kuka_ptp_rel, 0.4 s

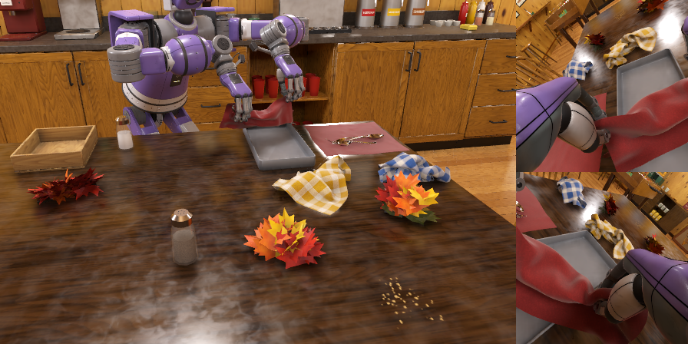R joints 119 38 -86 120 49 -94 90, 525 -81 856, 0 0 -100, 99 -17 0, 0, tips 15 43 123, 21 57 125, 5 57 125, -12 53 122. L joints 126 44 -86 115 59 -76 64, 555 94 890, 0 0 -100, -98 18 0, 0, tips 16 -43 122, 21 -57 125, 4 -58 124, -12 -61 121. Torso joints 293. Base. Camera 1439 -892 1258, -65 62 -44, 69 72 0

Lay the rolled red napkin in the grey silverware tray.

R: PTP_REL {A1 0.07, A2 -0.10, A3 0.06, A4 -0.05, A5 0.09, A6 -0.10, A7 -0.01}
R: GRIP(0.3)
L: PTP_REL {A1 -0.01, A2 0.06, A3 0.01, A4 0.03, A5 0.01, A6 0.03, A7 -0.02}
L: GRIP(0.6)
SET_base({forward 5.4, left -6.6, turn_left 2.85})
